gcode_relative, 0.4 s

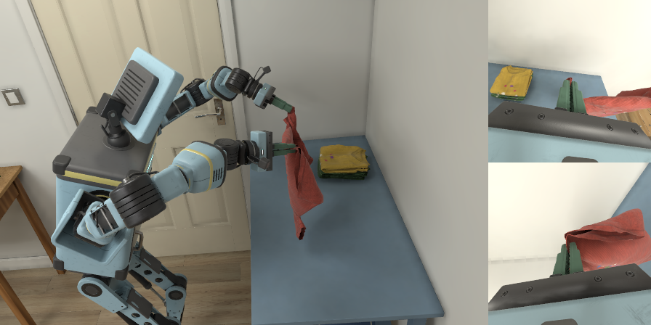R 614 -79 479, 88 40 -27, -9 -41 -91, 4. L 632 229 449, 84 -26 -48, -23 -97 12, 3. Base. Camera 556 -1100 1157, -7 82 -57, 99 1 -11

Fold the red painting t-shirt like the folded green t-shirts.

T1 G91 G1 X0.9 Y-0.8 Z8.3 A-2.2 B-0.9 C1.2 S3.2
T2 G91 G1 X-0.6 Y3.1 Z-4.5 A-0.2 B0.3 C-0.2 S5.9
